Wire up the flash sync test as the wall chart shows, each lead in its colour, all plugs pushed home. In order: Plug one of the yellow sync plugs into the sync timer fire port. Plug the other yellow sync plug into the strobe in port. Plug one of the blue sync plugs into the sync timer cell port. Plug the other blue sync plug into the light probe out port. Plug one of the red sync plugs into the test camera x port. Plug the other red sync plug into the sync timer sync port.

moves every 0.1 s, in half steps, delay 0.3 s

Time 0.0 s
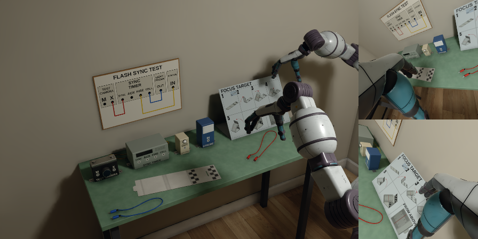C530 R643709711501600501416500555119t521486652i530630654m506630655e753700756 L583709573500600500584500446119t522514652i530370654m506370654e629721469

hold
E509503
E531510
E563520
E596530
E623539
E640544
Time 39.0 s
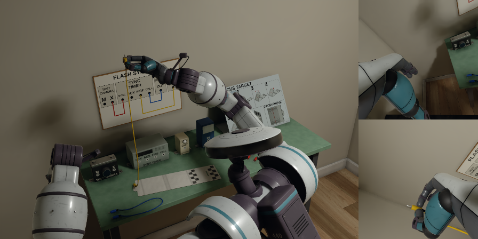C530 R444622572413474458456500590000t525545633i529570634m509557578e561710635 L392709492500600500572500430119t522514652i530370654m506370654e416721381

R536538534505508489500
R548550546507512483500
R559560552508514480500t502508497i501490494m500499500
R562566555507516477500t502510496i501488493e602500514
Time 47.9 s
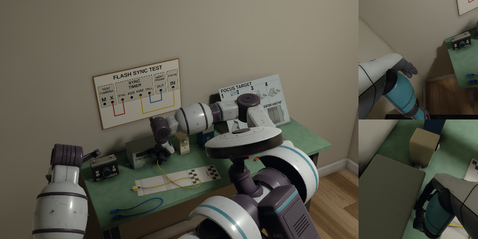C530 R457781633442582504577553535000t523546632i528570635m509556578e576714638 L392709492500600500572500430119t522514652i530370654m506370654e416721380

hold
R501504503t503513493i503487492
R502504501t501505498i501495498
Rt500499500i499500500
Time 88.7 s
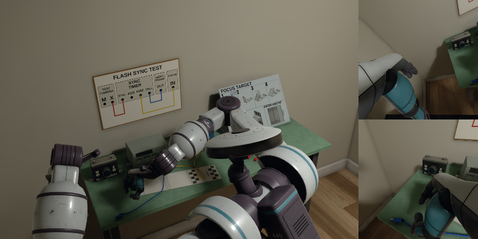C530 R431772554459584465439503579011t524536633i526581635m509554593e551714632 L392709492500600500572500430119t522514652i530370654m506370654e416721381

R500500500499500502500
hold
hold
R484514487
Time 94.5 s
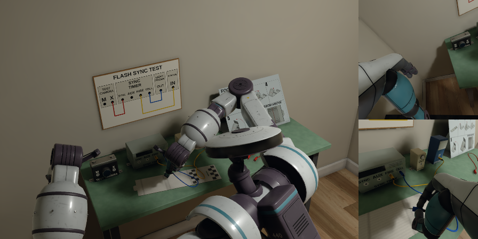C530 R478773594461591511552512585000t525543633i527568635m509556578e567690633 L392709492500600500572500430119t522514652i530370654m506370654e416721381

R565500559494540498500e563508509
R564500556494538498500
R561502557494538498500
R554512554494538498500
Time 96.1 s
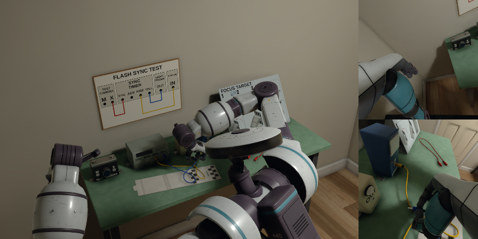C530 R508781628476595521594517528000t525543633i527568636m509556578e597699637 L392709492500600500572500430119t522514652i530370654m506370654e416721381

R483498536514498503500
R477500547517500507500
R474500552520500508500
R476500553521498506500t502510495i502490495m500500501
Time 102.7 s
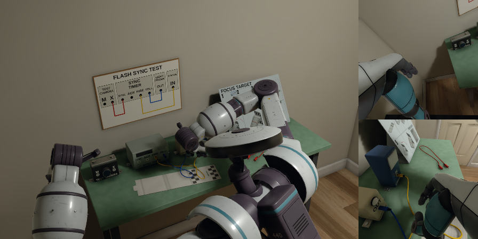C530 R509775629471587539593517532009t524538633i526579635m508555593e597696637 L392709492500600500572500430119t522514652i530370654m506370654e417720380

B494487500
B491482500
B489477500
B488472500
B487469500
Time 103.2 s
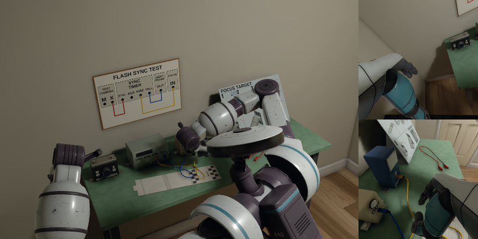C530 R511775630471587539593517532009t524538633i526579635m508555593e599696638 L395709493500600500572500430119t521514652i530370654m506370654e419720381

B485466500
B484465500
B484464500
B484463500
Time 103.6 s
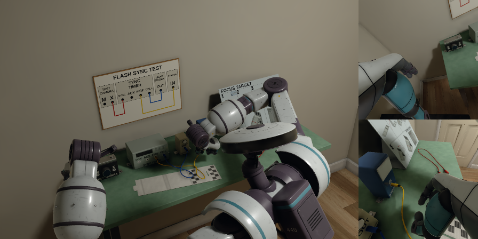C530 R523775634471587539593517532009t524538633i526579635m508555593e611696643 L407709498500600500572500430119t522514652i530370654m506370654e431720386

B484463501
B485465501
B486468500
B487471500
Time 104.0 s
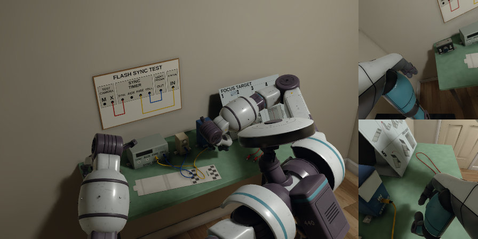C530 R539775641471587539593517532009t524538633i526579635m508555593e627696649 L423709504500600500572500430119t522514652i530370654m506370654e447720392

B488474500
B490479500
B493484500
B495489500
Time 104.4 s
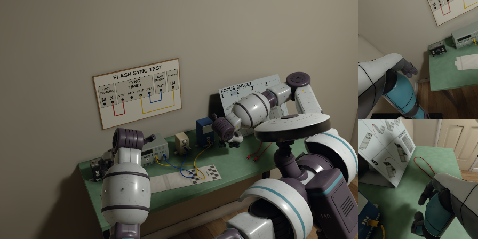C530 R553775647471587539593517532009t524538633i526579635m508555593e641696655 L437709510500600500572500431119t522514652i530370654m506370654e461720398

R496500498 B498494500
hold
hold
hold
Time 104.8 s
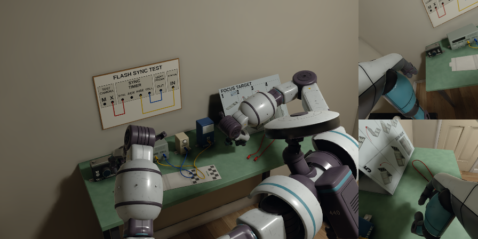C530 R561775649470587539593517532009t524538633i526579635m508555593e649696658 L445709513500600500572500431119t522514652i530370654m506370654e469720401

hold
hold
R504500500500494500500t500497500i499502500
R507500499500488500500t500494501i499506500
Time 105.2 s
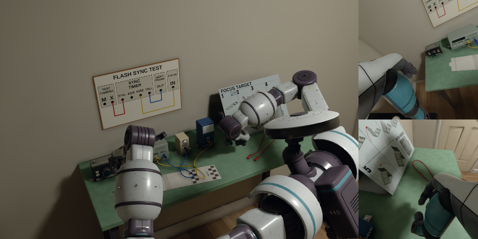C530 R561775650471587539593517532009t524538633i526579635m508555593e649696658 L445709513500600500572500431119t522514652i530370654m506370654e469720401

R513500499501478498500t500491501i499509500
R520500499503470499500t501490501i499510500
R523500501503464499500t499489505i498510505
R525500502503462499500t496489511i498507508
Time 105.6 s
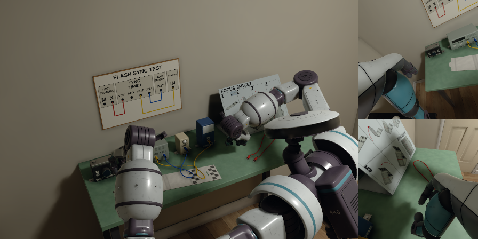C530 R562775649469587538592517536013t524535633i526582635m508555593e651697658 L445709513500600500572500431119t522514652i530370654m506370654e469720401

R520500508503462499500t498492510i498507510e569508489
R513500516503462499500t497496505e570508488
R505500524503460499500t500499501e575512485
R502500527503460499500e575534485
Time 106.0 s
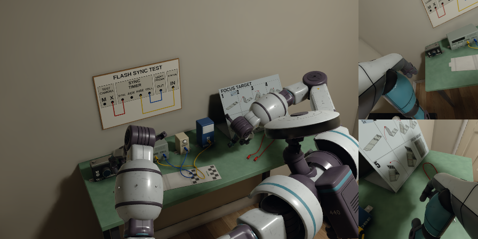C530 R566775649462587530580515558033t523521639i523595641m508555593e663698657 L445709513500600500572500431119t522514652i530370654m506370654e469720401

R503500529502462501500t502500501e585546483
R507500531504462502500 Le500498500
R513500527504462502500
R518498520504460502500
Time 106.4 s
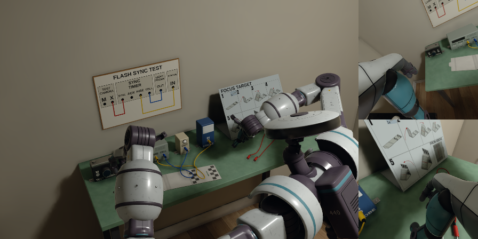C530 R567775653456588520560512579039t521517644i522599647m508555593e679702654 L445709513500600500572500430119t522514652i530370654m506370654e469721401

R524502516502460501500e596552461
R525500517501462503500
R529502514503462503500
R530500506503460503500
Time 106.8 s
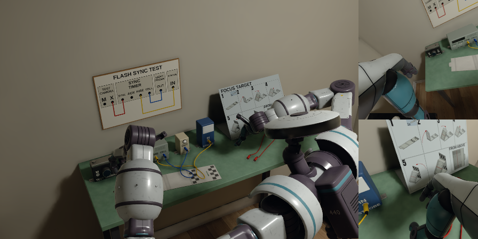C530 R569775658452587508535510593039t523517646i522599647m508555593e696709648 L445709513500600500572500431119t522514652i530370654m506370654e469720401

R534500497503460503500
R536500491501462503500
R538500485501462503500
R537500483500460504500
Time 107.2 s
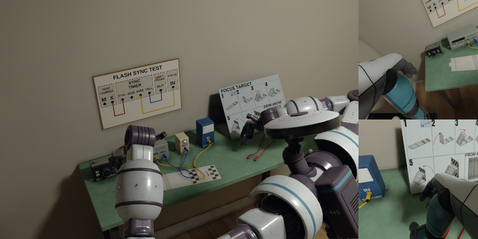C530 R575775659451587496507508599039t523517646i522599647m508555593e714718638 L445709513500600500572500430119t522514652i530370654m506370654e469720401

R535500478500460504500
R533500472500460504500
R531500465501460503500
R530500465499460502500e535524456
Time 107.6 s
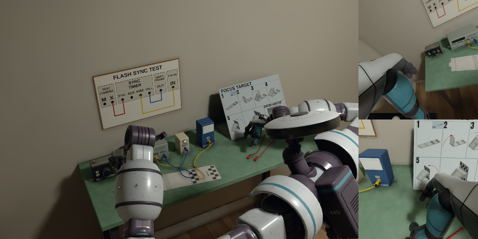C530 R582774656453587484478506597039t523517646i522599647m508555593e729725626 L445709513500600500572500430119t522514652i530370654m506370654e469720401

R528500468498460504500e529520462
R527500476498460504500e523510470
R526502485498460504500e515510478
R520498493498460504500
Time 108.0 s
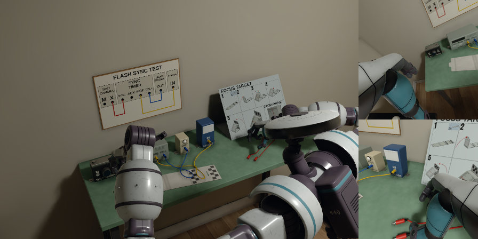C530 R589775648458587473450503587039t523517646i522599647m508555593e738730615 L445709513500600500572500430119t522514652i530370654m506370654e469720401

R519500497497462503500
R518502499497466503500
R513500499499474502500
R507498499499482502500
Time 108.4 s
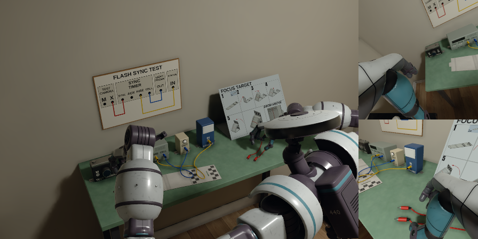C530 R595774644466586463427501569039t523517646i522599647m508555593e742732610 L445709513500600500572500431119t522514652i530370654m506370654e469720401

R503498499
hold
hold
R492512484497500501500
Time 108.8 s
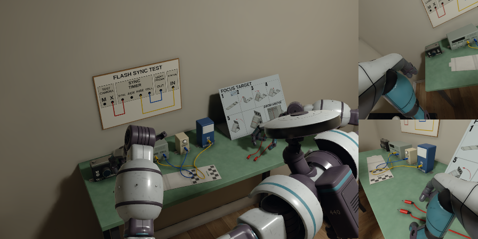C530 R598775644472586457415499553039t523517646i522599647m508555593e741732611 L445709513500600500572500431119t522514652i530370654m506370654e469720401

R482526465495500502500
R477536452495502502500e497502503
R477540452495502502500
R483538463
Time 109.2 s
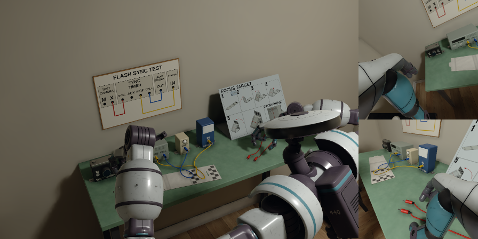C530 R597775643472585456415500552039t523517646i522599647m508555593e741731611 L445709513500600500572500431119t522514652i530370654m506370654e469720401

R489536478
R497530492499500502500
R499522497
R502514501
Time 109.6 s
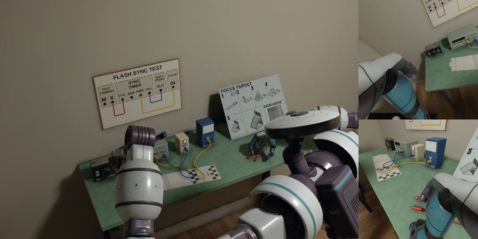C530 R592783633471583453415500553039t523517646i522599647m508555593e740731613 L445709513500600500572500431119t522514652i530370654m506370654e469720401

Rt499500500i499501500
Rt498499500i498501500
hold
R501512498t498501497i499499497
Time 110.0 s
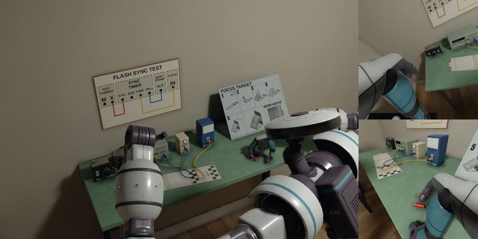C530 R592787632470583453415499553039t524517645i523598646m508555593e740730613 L445709513500600500572500431119t522514652i530370654m506370654e469720401

R502518496t500505491i501496491
R503524497t501509489i502492490
R503522497t500510492i502490493
R503520497t500510497i501491498
R502518496t500508499i500495500
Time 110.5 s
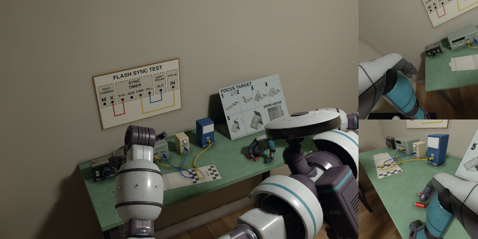C530 R592788632470583453415500553037t524519641i523597642m508555593e740730613 L445709513500600500572500431119t522514652i530370654m506370654e469720401

R501516498t499506500i500495500
R501516498t498503500i500496501
R500518500i500496501
Rt498502500
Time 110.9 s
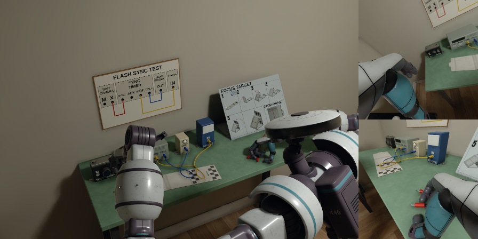C530 R592790631470583453415499553020t526530633i526586635m508555593e740730613 L445709513500600500572500431119t522514652i530370654m506370654e469720401

Rt498504500
Rt497503501i499501501
Rt498507499i500494499m500500498
Rt499513496i502487496m500499496
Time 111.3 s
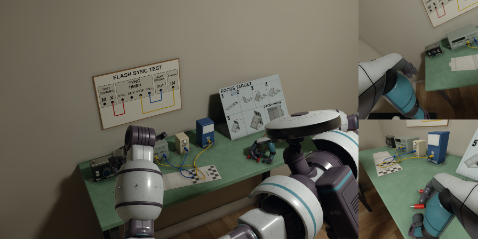C530 R592790631470583453415499553016t527532633i526582634m508555593e740730613 L445709512500600500572500431119t522514652i530370654m506370654e469720401

Rt500517494i503483494
Rt499513496i502489496m500500496
Rt498505500i500496500m500500496
Rt497501501i499500502m500500496
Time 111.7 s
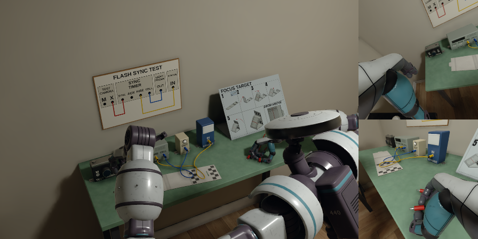C530 R593791631470583453415500553003t527540630i528573631m508554590e740730613 L445709513500600500572500431119t522514652i530370654m506370654e469720401

Rt497496502i499503503m500500496
Rt497492503i499507504m500500496
hold
Rm500500503
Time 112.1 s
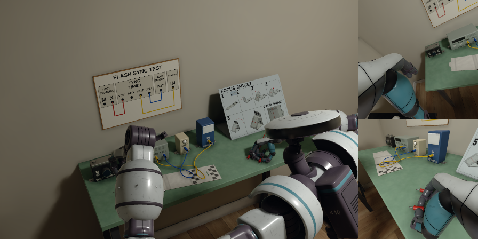C530 R593791631470583453415500553000t527543630i528571631m508554585e740730613 L445709513500600500572500431119t522514652i530370654m506370654e469720401

Rt497495503i498508503m500500506
hold
Rm500500504
hold
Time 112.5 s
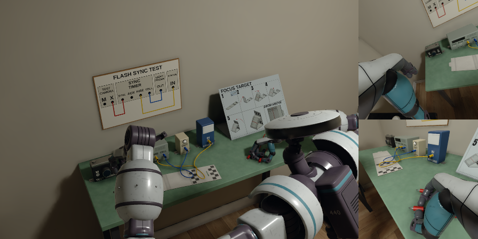C530 R592791631470583453415499553002t527541630i528573632m508554584e740730613 L445709513500600500572500431119t522514652i530370654m506370654e469720401

hold
R502510501t498498503i500501503m500500502
R503506503t498502501i500497501m500500501e502510496
Rt499508498i501491498m500501498e503506497
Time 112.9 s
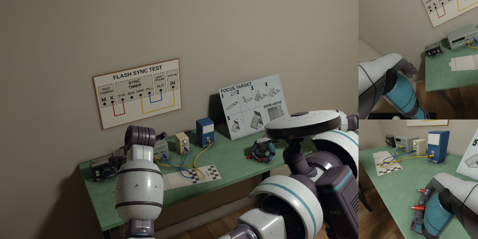C530 R592791631470583453415499553003t527541630i527575632m508554589e740730613 L445709513500600500572500431119t522514652i530370654m506370654e469720401

Rt500515494i503486494m500500496
Rt500516493i503486493m500500496
Rt500516493i502486493m500500496
Ri501485492m500500496
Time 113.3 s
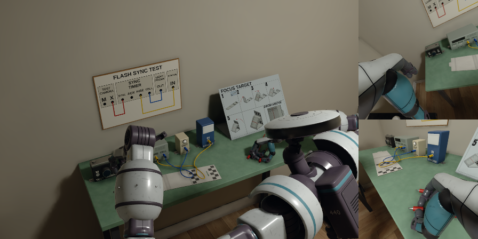C530 R593791631470583453415500553000t527544631i528571632m508554589e740731613 L445709513500600500572500431119t522514652i530370654m506370654e469720401

Rt500516493i502484492m500500496
Rt500517492m500500496
Rt500517492i501484491
Rm500501497
